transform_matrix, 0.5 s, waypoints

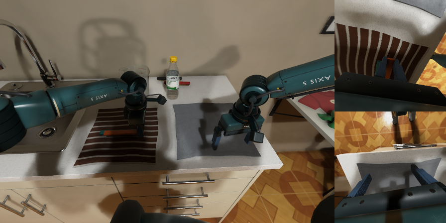R 383 -293 985, 0 0 -100, 0 100 0, 110. L 520 -2 957, 0 0 -100, -99 17 0, 19. Base. Head -12 42. Camera 111 -17 1414, 73 -15 -67, -21 -98 0
right matrix: -1.000 0.001 0.001 0.383 0.001 1.000 -0.001 -0.293 -0.001 -0.001 -1.000 0.985; gripper: 0.110
left matrix: -0.169 -0.986 -0.001 0.520 -0.986 0.169 0.001 -0.002 -0.001 0.001 -1.000 0.957; gripper: 0.019
base: 0.000 0.000 0.000
head: -0.209 0.732

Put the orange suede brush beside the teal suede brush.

left matrix: -0.170 -0.985 -0.001 0.522 -0.985 0.170 0.002 -0.005 -0.002 0.001 -1.000 0.946; gripper: 0.013
head: -0.206 0.732
